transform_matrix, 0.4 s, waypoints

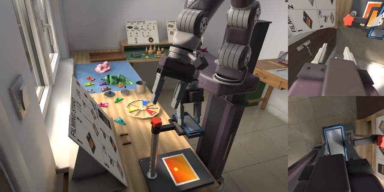R 314 323 274, 4 33 -94, 100 1 4, 58. L 450 385 413, 32 15 -93, -94 13 -30, 56. Base. Camera 657 814 688, -28 -83 -48, -95 30 4
right matrix: -0.026 0.999 0.038 0.314 0.942 0.012 0.334 0.323 0.333 0.045 -0.942 0.274; gripper: 0.058
left matrix: -0.072 -0.944 0.321 0.450 -0.980 0.126 0.152 0.385 -0.184 -0.304 -0.935 0.413; gripper: 0.056
base: 0.000 0.000 0.000

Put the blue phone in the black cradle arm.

right matrix: -0.020 0.999 0.049 0.313 0.940 0.003 0.341 0.322 0.340 0.053 -0.939 0.272; gripper: 0.048
